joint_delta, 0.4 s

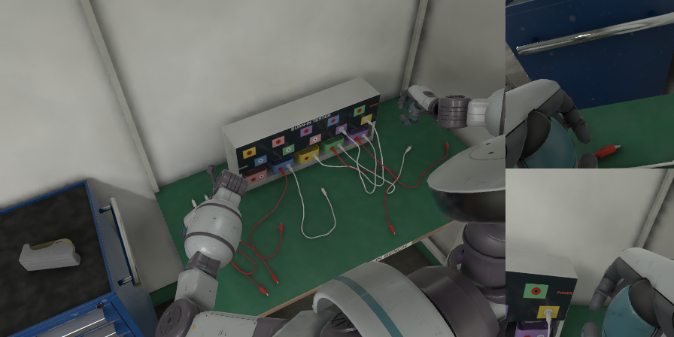R joints 70 79 -79 116 16 -51 101, 684 -455 243, 43 9 -90, 81 -47 34, 7, tips 24 39 133, 26 78 135, 9 55 93. L joints 52 31 -54 83 18 -105 143, 740 285 28, 31 -3 -95, 21 -97 10, 7, tips 24 -39 133, 26 -78 136, 9 -54 93. Torso joints 554. Base. Camera -124 405 1190, 64 -25 -73, -43 -90 -8

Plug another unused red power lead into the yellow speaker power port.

R500500500501500500500501t500500500i500500500m500500500 L504484502449495532492501t500501500i500501500m500500500
